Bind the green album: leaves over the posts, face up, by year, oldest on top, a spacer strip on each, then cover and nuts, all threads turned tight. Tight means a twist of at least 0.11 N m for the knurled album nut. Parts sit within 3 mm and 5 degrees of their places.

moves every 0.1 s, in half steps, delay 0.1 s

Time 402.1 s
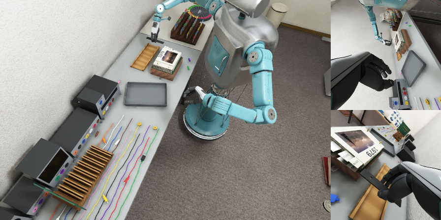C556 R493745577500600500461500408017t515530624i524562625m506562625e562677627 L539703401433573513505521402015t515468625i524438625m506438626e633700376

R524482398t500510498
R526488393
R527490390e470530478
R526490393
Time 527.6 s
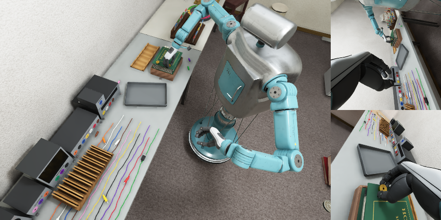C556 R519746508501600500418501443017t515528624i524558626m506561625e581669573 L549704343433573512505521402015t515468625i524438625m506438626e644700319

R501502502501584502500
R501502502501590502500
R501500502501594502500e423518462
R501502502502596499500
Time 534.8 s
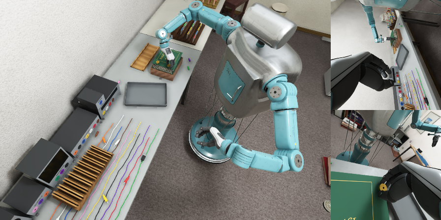C556 R520746509500600501543501410017t514529624i524561625m506562625e562674563 L549703343433573512505521402015t515468625i524438625m506438626e644700319

R500500500500594500500
R500500500500592500500t504515496
R500500500498586501500
R499500498498574501500
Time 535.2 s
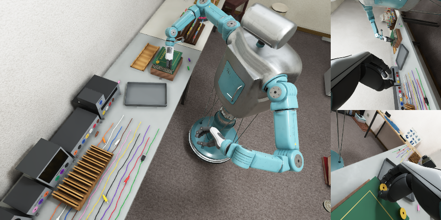C556 R520746508500600501476501403017t513530624i524561625m506562625e575671571 L549703343433573512505521402015t515468625i524438625m506438626e644700319

R501500497500566500500
R501500497500564500500e520502507 Le500500500
R502500499500564500500
R499500498500564500500
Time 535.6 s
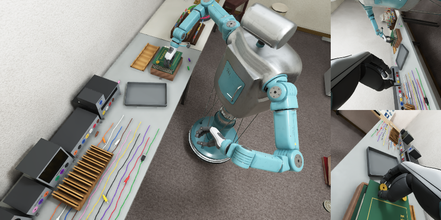C556 R520746508500600501432501427017t514530624i524561625m506562625e581669573 L549703343433573512505521402015t515468625i524438625m506438626e644700319

R499502498500568500500
R499502498500578500500
R499500498500586500500t505514496m500493497
R498500501500592500500
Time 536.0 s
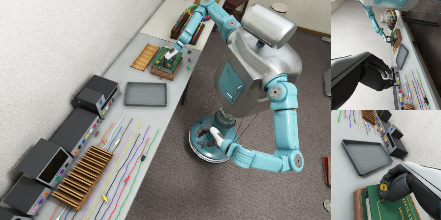C556 R520746508501600500405501469017t514530624i524561625m506563625e580670573 L549703343433573512505521402015t515468625i524438625m506438626e644700319

R498500501500596500500
R498500501503596501500
R499500498503596501500e409518440
R500500500502596499500
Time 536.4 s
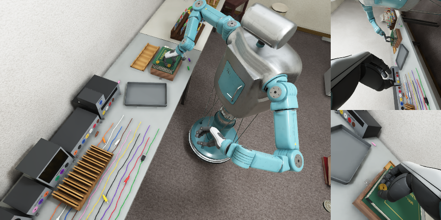C556 R519746508500600499407500536017t515530624i524561625m506562625e565674566 L549703343433573512505521402015t515468625i524438625m506438626e644700319

R498500501502596499500
R498500501504596498500e437514438
R500500500504590498500
R500498500502572499500i498493498m500494498
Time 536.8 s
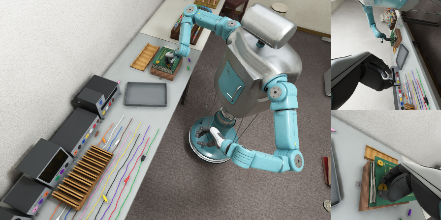C556 R519746508499600499451501587017t515530624i524562625m506562625e550677553 L550703343433573512505521402015t515468625i524438625m506438626e644700319

R500500500502548499500
R500500500501524497500
hold
hold
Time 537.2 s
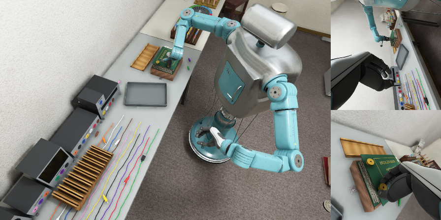C556 R519746508499600500487500599017t516530624i523562625m506562625e546679548 L549703343433573512505521402015t515468625i524438625m506438626e644700319

Rt502511497i499493498m500495498
Rt501505499i500497499m500498499
Rt500499500i500501500m500501500
Rt500499500
Rt500498500i499502500m500502500
Rt500498500i500502500m500502500
Rt500497500i500503500m500503500
Rm500503500
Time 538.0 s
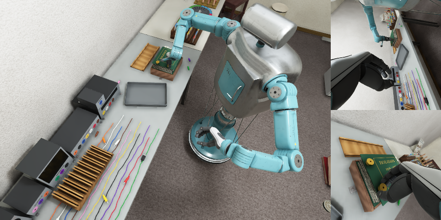C556 R519746508500600500487500599023t515527624i523565626m506566625e546679548 L549703343433573512505521402015t515468625i524438625m506438626e644700319

Rt500499500i500503500
hold
Ri500501500
R500500500500484500500
R502500499500462500500
R502500499500434500500
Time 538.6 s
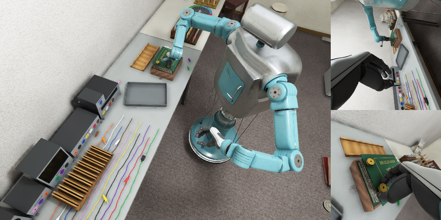C556 R519746508500600500483500599027t515526624i523568626m506568625e546679548 L549704343433573512505521402015t515468625i524438625m506438626e644700319

R502500499500412500500e538480545
R503500501500400500500
R500500500498398501500
R501500502498398501500
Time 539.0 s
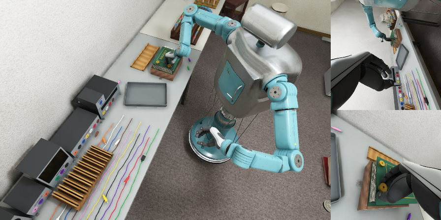C556 R520746508500600500431500572027t515526624i523568626m506568625e554676557 L549703343433573512505521402015t515468625i524438625m506438626e644700319

R501500502500398500500
R503500501500398500500
R501500502498398501500
R499500503498408501500
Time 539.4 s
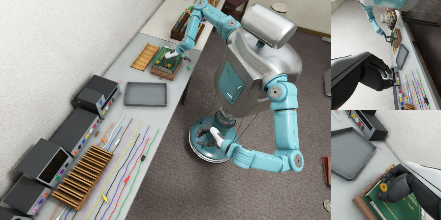C556 R520747508501600501400501505027t515526624i524568626m506568625e572672570 L549703343433573512505521402015t515468625i524438625m506438626e644700319

R499500503497420499500
R498500501499428498500
R498498501500432500500
R498500501498436501500
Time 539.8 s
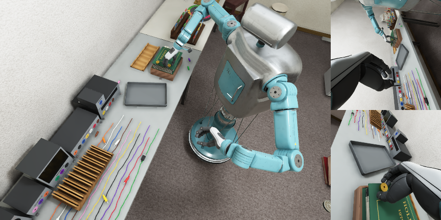C556 R520747508501600500416501446027t515526624i524568626m506568625e582669574 L549703343433573512505521402015t515468625i524438625m506438626e644700319

R498500501498438501500
R498500501500434500500
R500500500500430500500
R501500497500426500500
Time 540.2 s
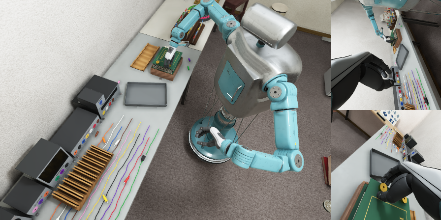C556 R520747509500600500449501414027t515526624i524568626m506568625e580669573 L549703343433573512505521402015t515468625i524438625m506438626e644700319

R501498497500416500500
R499498498500404500500
R497500499498398501500e425512459
R500500500500396500500
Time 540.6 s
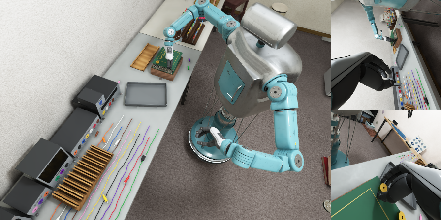C556 R520746509500600500507500400027t515526624i524568626m506568625e570672568 L549703343433573512505521402015t515468625i524438625m506438626e644700319

R500498500500396500500
R500502500502396499500
R500502500503396501500e436506441
R500502500503398501500t500502500i500498500m500499500
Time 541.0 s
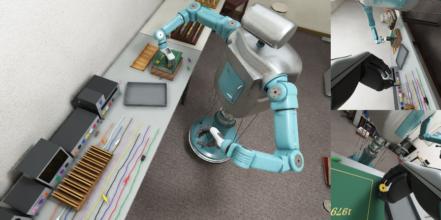C556 R520746509500600499574499433027t515526624i524568626m506568625e554675558 L549703343433573512505521402015t515468625i524438625m506438626e644700319

R500500500502414499500t500505500i500495500m500495500
R501500502500436500500t500505500i500495500
R501502502500464500500t499500500i500494500m500495500
Ri500494500m500495500
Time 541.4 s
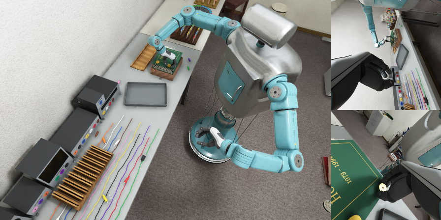C556 R520746509500600499599500489021t516528625i524564626m506564625e546676548 L549704343433573512505521402015t515468625i524438625m506438626e644700319

Ri500494500m501500500
R500500500501500502500t500507498i500498499m500499499
Rt501513497i499497498m500498498
Rt501514497m499496498
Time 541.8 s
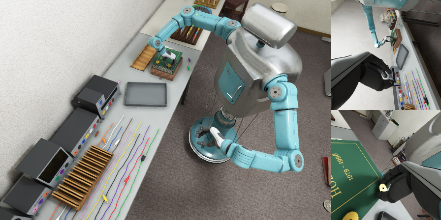C556 R520746509500600500600500495019t515527625i524560626m507562625e545676548 L550703343433573512505521402015t515468625i524438625m506438626e644700319

Rt501512497i499496498
R502500499500516500500
R502500499500536500500i499495498e510494515
R502500499500560500500t502512497i499494498m500495498
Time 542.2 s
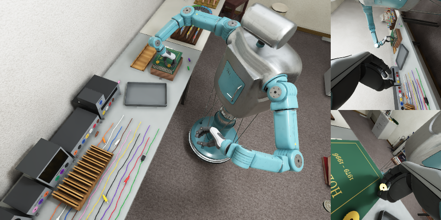C556 R520746509500600500600500491017t515529624i524561625m506562625e546676548 L549704343433573512505521402015t515468625i524438625m506438626e644700319

R502500499500582500500t502513497
R502500499500592500500
R502500499500594500500t502514496m500495498
R502500499498594501500t502515496i499493498m500494498
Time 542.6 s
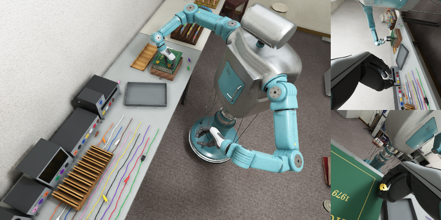C556 R520746509500600501580501441017t515529624i524561625m506562624e553675556 L549703343433573512505521402015t515468625i524438625m506438626e644700319

R502500499498594501500
R502500499497594499500
R502500499499594498500
R502500499500594500500
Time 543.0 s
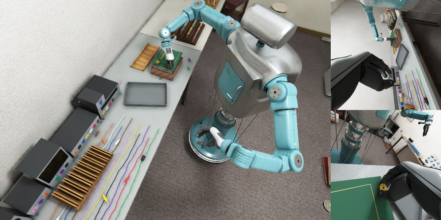C556 R520746508500600500524500403017t515529624i524561625m506562625e566673566 L549703343433573512505521402015t515468625i524438625m506438626e644700319

R500500500501592502500
R500500500500582500500
R502500499500570500500
R502500499500564500500
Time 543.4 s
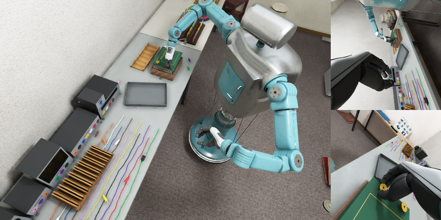C556 R520746508501600501459501409017t515530624i524561625m506562625e578670572 L550703343433573512505521402015t515468625i524438625m506438626e644700319

R502500499501562502500
R502500499501562502500
R500502500500564500500
R500502500500570500500
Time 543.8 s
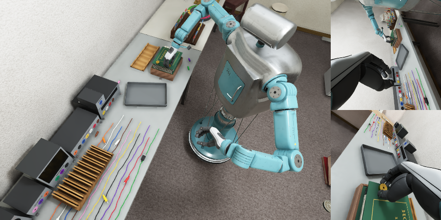C556 R520746508501600500422501437017t515530624i524561625m506563625e582669574 L549703343433573512505521402015t515468625i524438625m506438626e644700319

R499500498501580502500
R499500498501588502500
R498500501501592502500
R498500501503594501500e419520460
